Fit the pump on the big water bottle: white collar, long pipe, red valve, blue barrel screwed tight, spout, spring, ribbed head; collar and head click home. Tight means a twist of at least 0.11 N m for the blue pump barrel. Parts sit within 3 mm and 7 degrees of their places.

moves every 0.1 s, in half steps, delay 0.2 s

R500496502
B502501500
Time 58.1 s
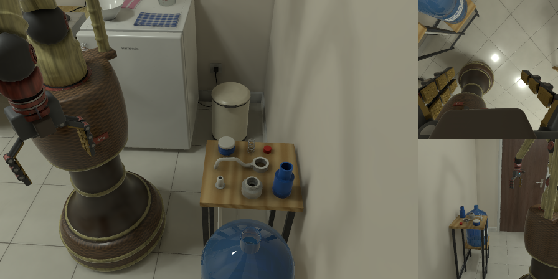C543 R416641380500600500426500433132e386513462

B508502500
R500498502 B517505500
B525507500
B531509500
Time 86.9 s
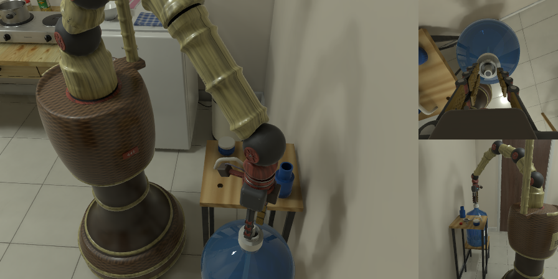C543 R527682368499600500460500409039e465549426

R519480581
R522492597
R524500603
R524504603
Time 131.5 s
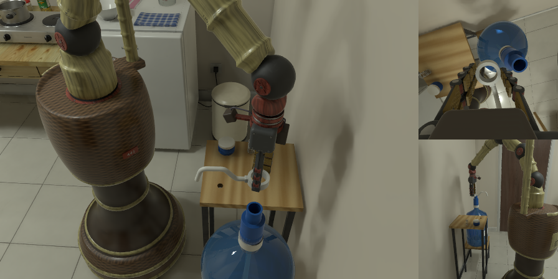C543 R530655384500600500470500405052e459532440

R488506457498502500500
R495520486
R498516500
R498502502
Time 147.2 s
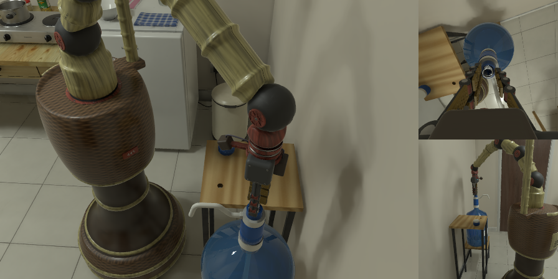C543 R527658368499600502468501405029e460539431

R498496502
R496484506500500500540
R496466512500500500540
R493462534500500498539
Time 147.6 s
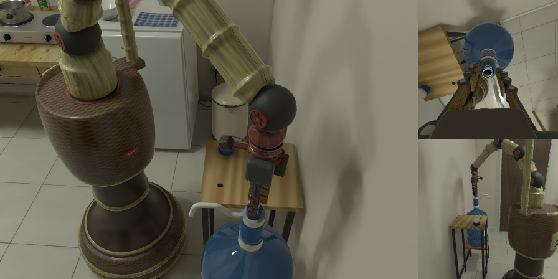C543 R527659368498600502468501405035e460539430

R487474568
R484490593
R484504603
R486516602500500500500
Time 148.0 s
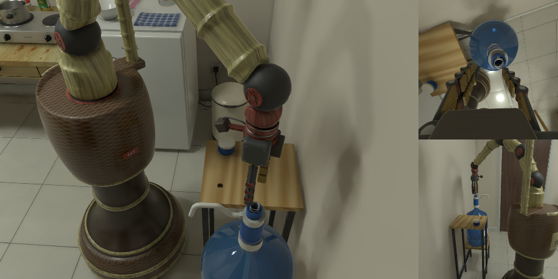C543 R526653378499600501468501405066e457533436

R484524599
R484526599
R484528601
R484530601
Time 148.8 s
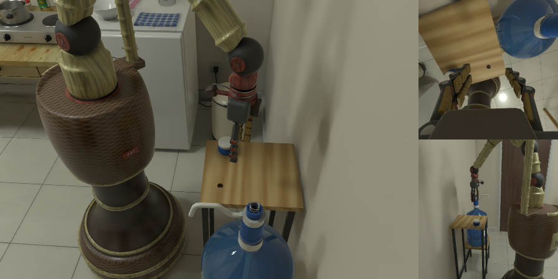C543 R520665422499600500467500405076e452524457

R484542595
R484544593
R485546591
R487552588
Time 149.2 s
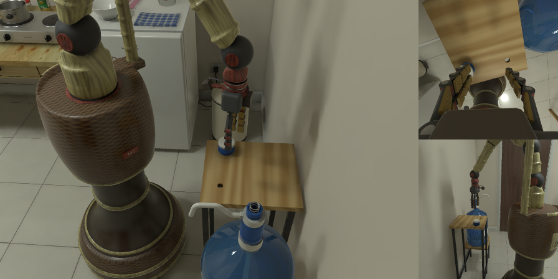C543 R517674442500600500468500405076e454524465

R487558582500500498500
R490556560
R493548532
R496532510
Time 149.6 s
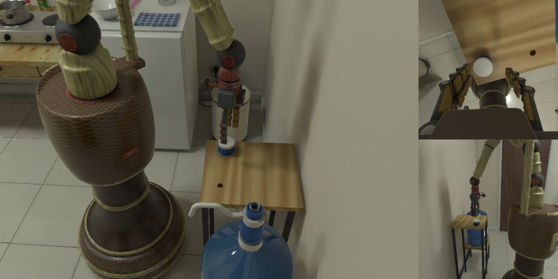C543 R514687461500600499468499405076e459527472

R498512502
hold
hold
R498496500
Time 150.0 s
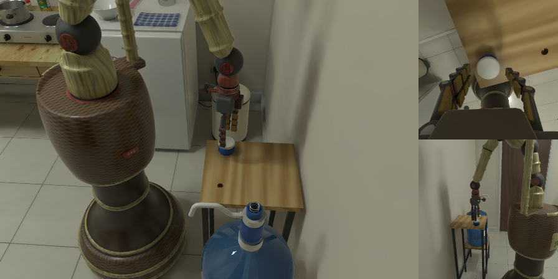C543 R514693463500600500468500405076e464532473

R498502500
R498510498
R498520498
R498526500
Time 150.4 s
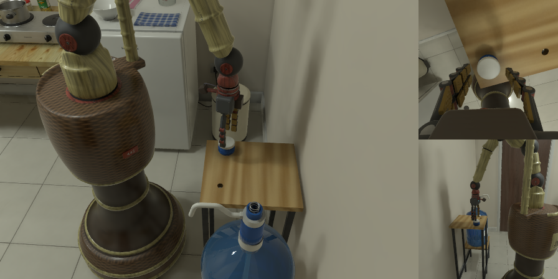C543 R514693463500600500468500405076e464532473

R496524502500500500474
R496518502
R498508500
hold
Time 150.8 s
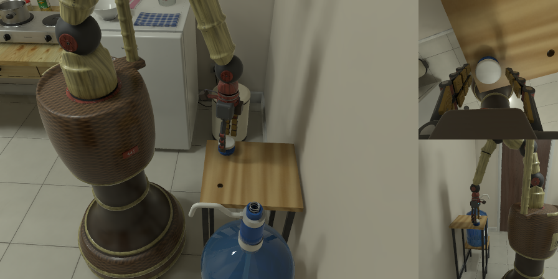C543 R514699463500600500468500405076e467536473

hold
hold
hold
hold
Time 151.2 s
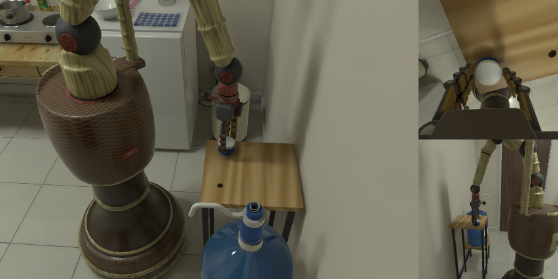C543 R514700463500600500468500405061e468537472

hold
R498486500500500500493
R498472500
R498454500
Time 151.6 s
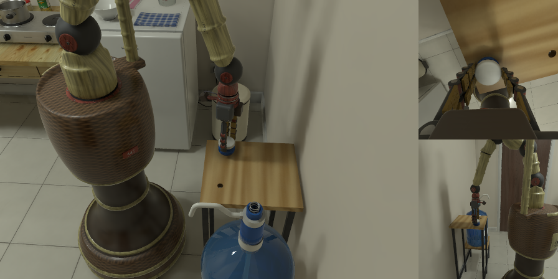C543 R514700463500600500468500405056e468537472

R496442500
R496442500
R498452500
R498472500
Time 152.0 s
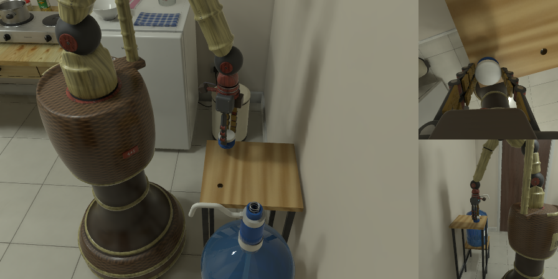C543 R514690463501600500468500405056e463531473

hold
R498496500
hold
R498494498
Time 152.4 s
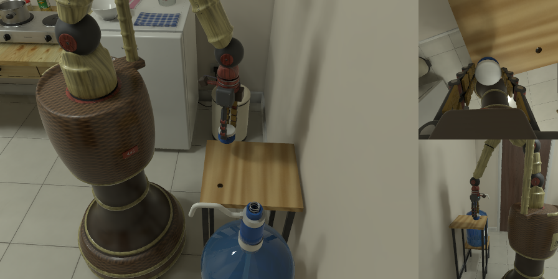C543 R514686463500600500468500405056e459527474

R499480482
R504464460
R506454434
R507450416
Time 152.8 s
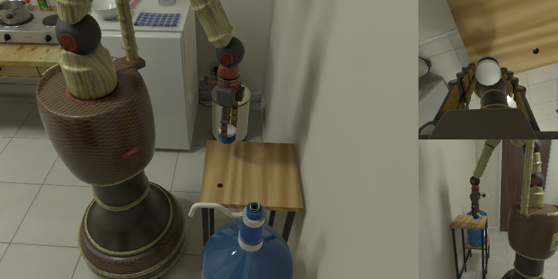C543 R514684462500600500468500405056e458527474

R508450406
R512450406
R510452406
R510452404
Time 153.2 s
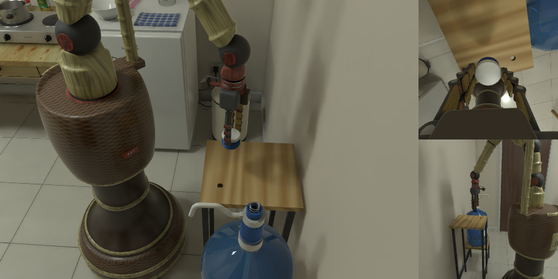C543 R516673442500600501468501405056e453524467

R510454404
R510454404
R510456404
R510456404
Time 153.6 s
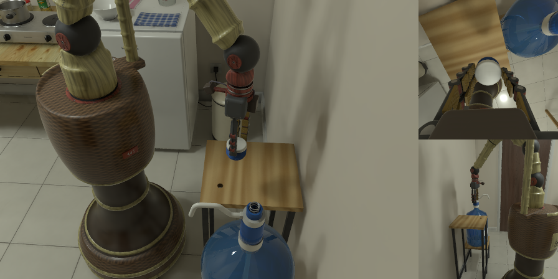C543 R519664422500600501468501405056e451523459

R510458404
R510458404
R510458404
R510458404
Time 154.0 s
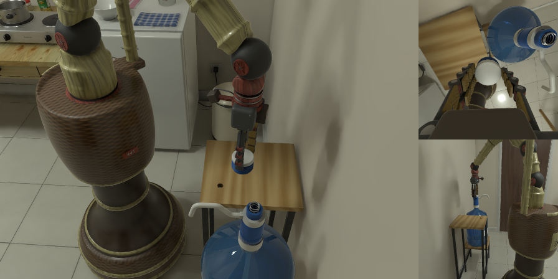C543 R522655401500600501468501405056e452524451

R510460402
R510466404500502500500
R507474416
R506484434498500500500
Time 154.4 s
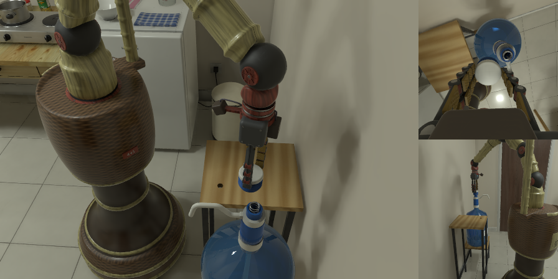C543 R525647380500600501468501405056e454528442

R503502462
R498516488
R496516500
hold
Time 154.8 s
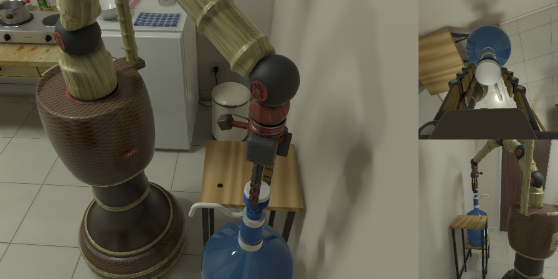C543 R527646368500600501468501405056e456534434

hold
hold
R496502500
R496506502
R496512502
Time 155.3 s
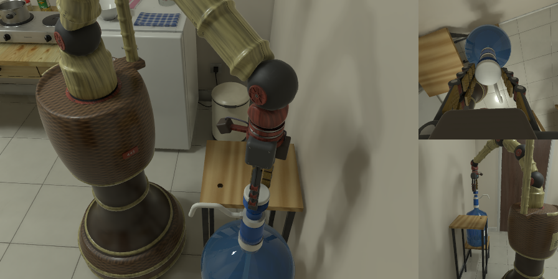C543 R527648368500600500468500405056e457535434

R496512502
R496514502500500498500
R496512500
R496512500
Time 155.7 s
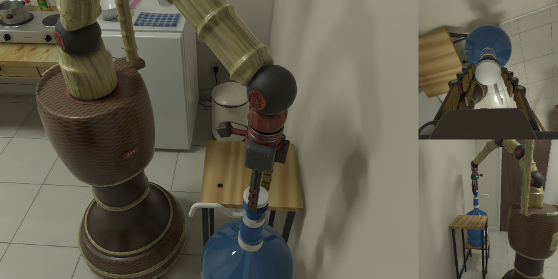C543 R527650368500600500468500405056e457535433

R496512502
R496512502
R498512502
R496516502
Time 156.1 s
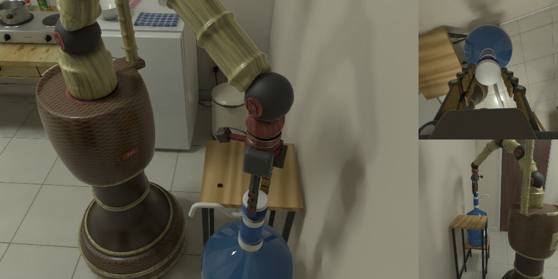C543 R527653368501600500468500405056e458536432

R496520502
R496522502
R494520502
R494520502e517510487
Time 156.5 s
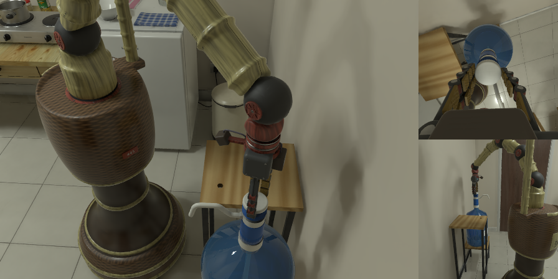C543 R527656368501600500468500405056e458537432

Re516510489
Re516508489
Re515508487
Re514508489
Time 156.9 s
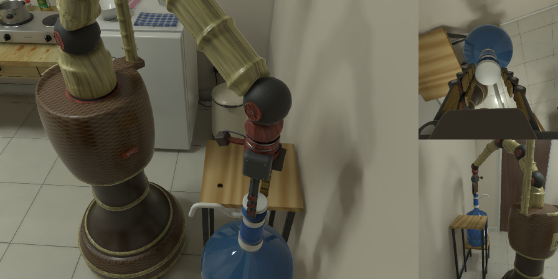C543 R527656368501600500468500405056e458538432

R494520504500500502500
hold
R494520502500504502500
R494520502502508500500
R494520502502508500500
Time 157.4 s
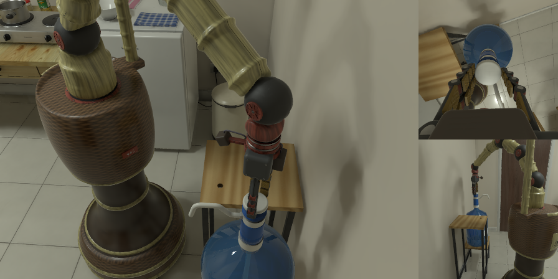C543 R527656368501600500467500405056e459538432

hold
hold
R494520504500504502500
R494520504500506502500
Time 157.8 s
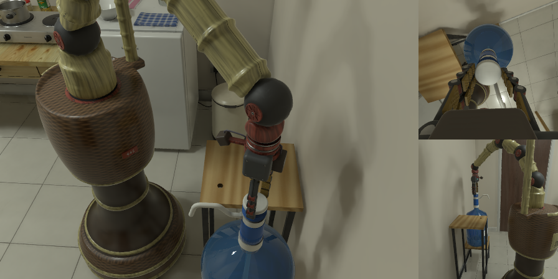C543 R527656368501600500464501407056e459538431

R494520504500506500500
Re510504488
hold
hold
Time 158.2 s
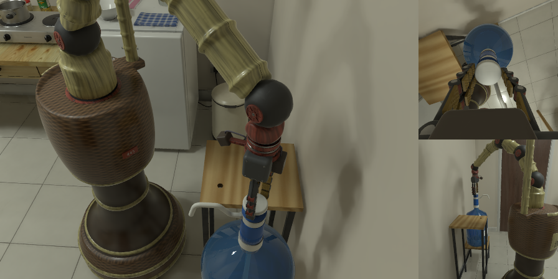C543 R527657368500600500462500408056e459538431

R496508502
R496504502
R496502500500500500500
R496498500500500500510
R496498500500500500507
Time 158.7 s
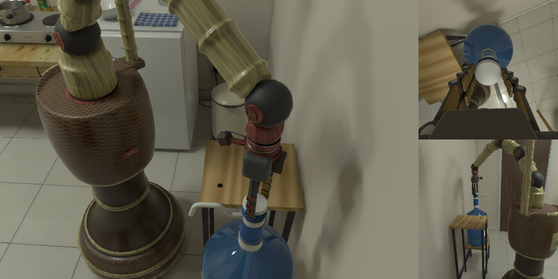C543 R527657368500600500462500408056e459538431

R496496500500500500512
hold
hold
hold
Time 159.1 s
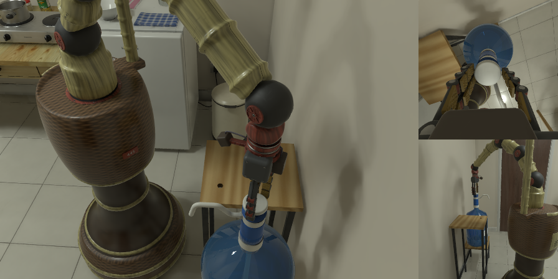C543 R527657368500600500462500408064e459538431

hold
hold
R498492500500500500522
R496472500
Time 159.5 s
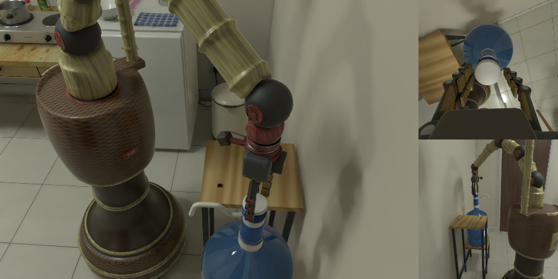C543 R527657368500600500462500408068e459537432

R490446502
R476428503
R458426504
R440438504
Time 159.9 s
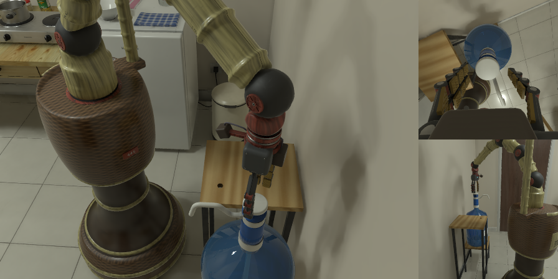C543 R526652368500600500462500408086e457535433

R430454505
R438474504
R456486502
R478496501
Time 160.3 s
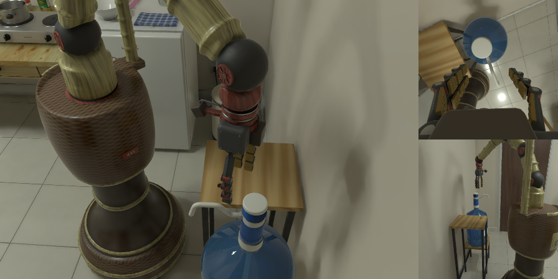C543 R513638369501600500462500408090e448526438

R492498502
hold
hold
hold
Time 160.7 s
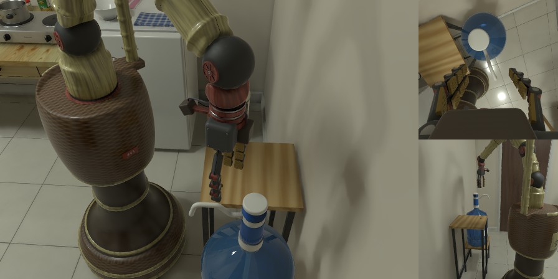C543 R509638369500600500462500408090e444524439

hold
R504502506496486500500
R510506512492470500500
R513508517490464502500
R513508517490464502500
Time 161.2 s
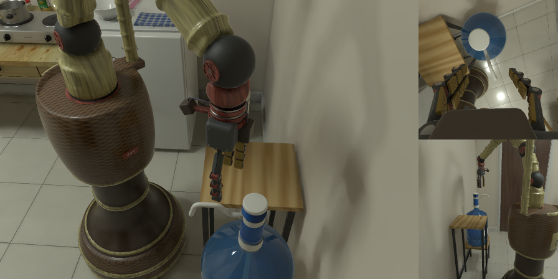C543 R510638369500600499465499406090e444523440

R513510515490464504500
R512510512490464504500
R511510514490464504500
R511510514490466504500
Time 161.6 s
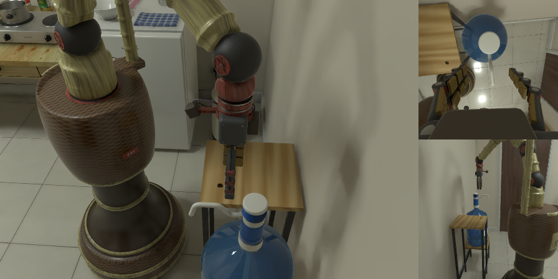C543 R513641373500600491492491401090e446523443

R513510515490466506500
R511512514492464508500
R511512514492464508500
R512512512492466508500
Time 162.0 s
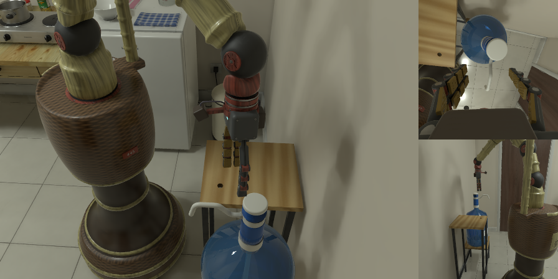C543 R517644376499599484519484403090e447523446

R512510512490466508500
R511510514490466508500
R509512514492466508500
R509512514492466510500
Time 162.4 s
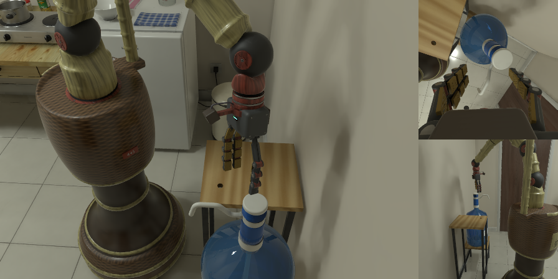C543 R520647379498597477545480413090e450523449

R510512510492466512500
R512514512492466512500
R510516512492466512500
R510514512490466512500
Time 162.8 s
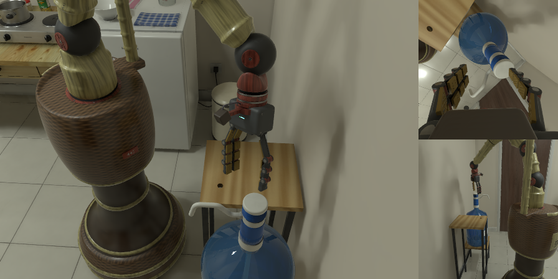C543 R522650381498596470564479427090e452524451

R508514510490466512500
R508516510491468514500
R508518510491468516500
R508518508491468516500
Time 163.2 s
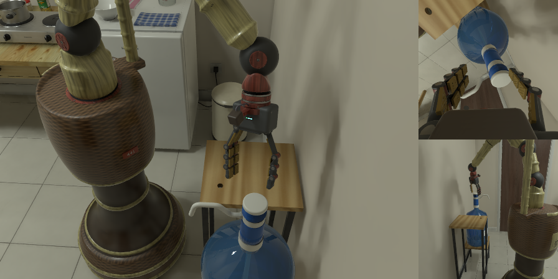C543 R525654384498593463583481447090e455525453

R506518508491468516500
R504518506491468516494
R502520504491468516500
R500524500491470516500
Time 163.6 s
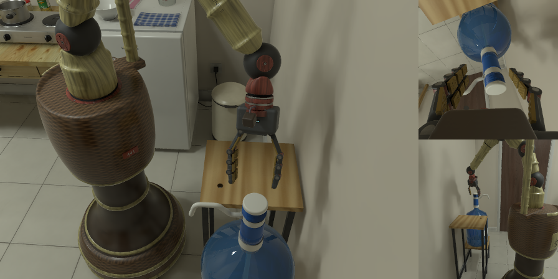C543 R528659386497590456596490473090e459528455

R496536488496482510500
R495548474
R493558464
R493560464
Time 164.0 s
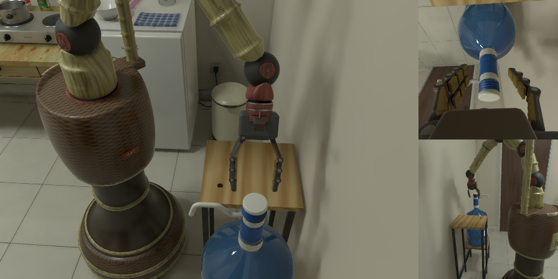C543 R528665385497587450600500493085e463532454

R493560464
R495560464498500498500
R495562466
R493558466500500498464
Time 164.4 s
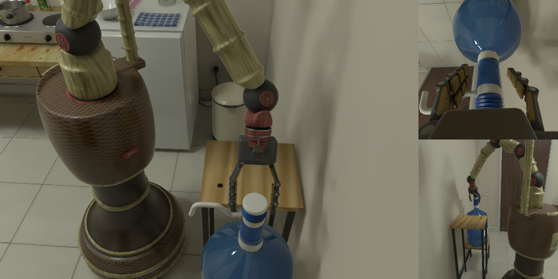C543 R528679377496587451600500493084e468540447

R495544472
R495528482
R496512494
hold
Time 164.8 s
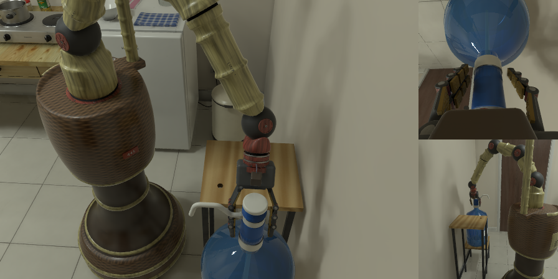C543 R527692370497587451600500493084e473550440

hold
hold
hold
R498494498
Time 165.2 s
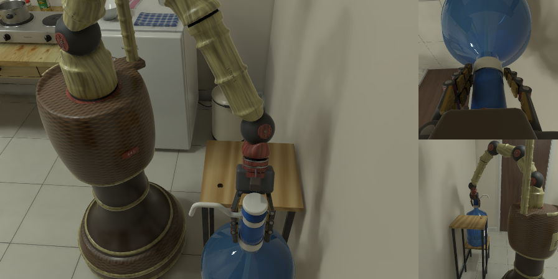C543 R527694369497587450600499493065e473551440

R498486498
R498478498
R498468498
R498460498498500500500
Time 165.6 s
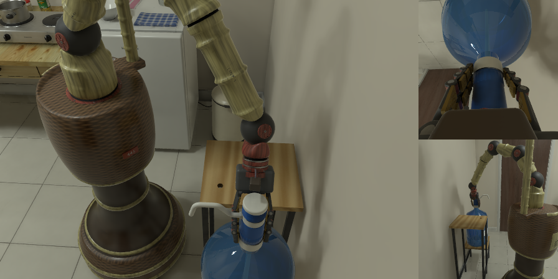C543 R527693369497587451600500493063e473551440

R498478500
R498506500
R500518500
R500514500
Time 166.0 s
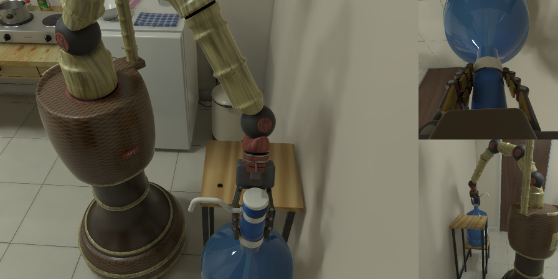C543 R527689369497587450600499493063e471548440

R496508500
R496504500
R496508500500500500500
R496514500
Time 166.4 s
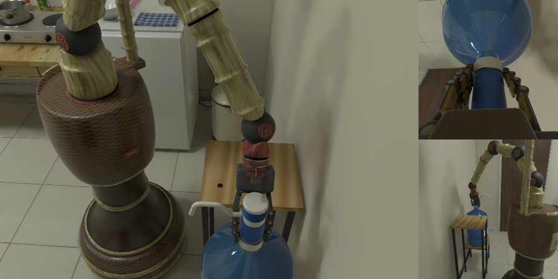C543 R527693369497587450600500493063e473551440

R494520500502500502500
R494524500
R492526500
R492528500
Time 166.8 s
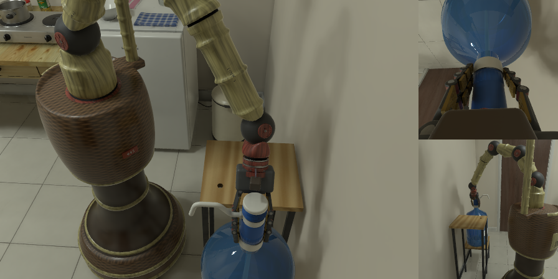C543 R527693369497587450600500493063e474552439

hold
Re518516489
hold
hold
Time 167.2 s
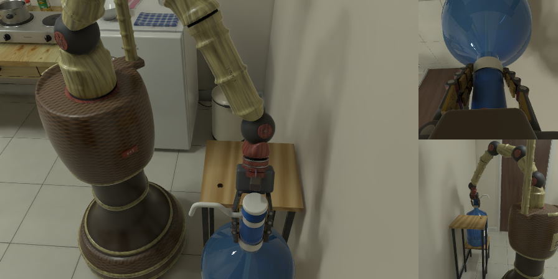C543 R527693369497587450600500493063e474553439

hold
hold
hold
hold
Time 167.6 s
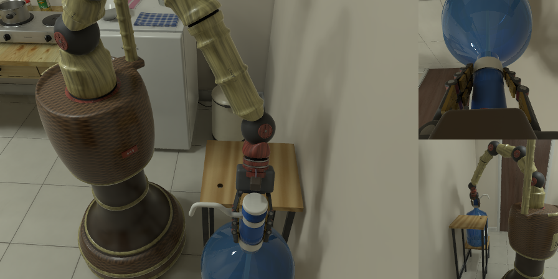C543 R527694369496587450600500493063e474552439

hold
hold
hold
hold
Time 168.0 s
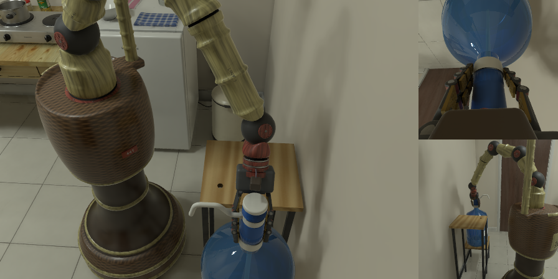C543 R527694369496587450600500493063e474552439

hold
hold
hold
hold
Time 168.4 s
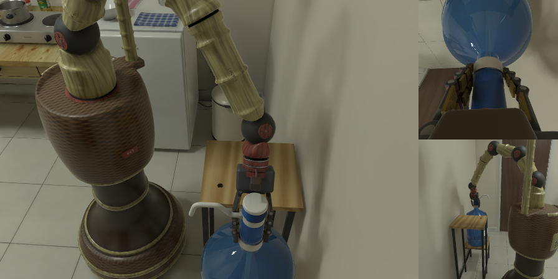C543 R527694369496587450600500493063e474552439

hold
hold
hold
hold
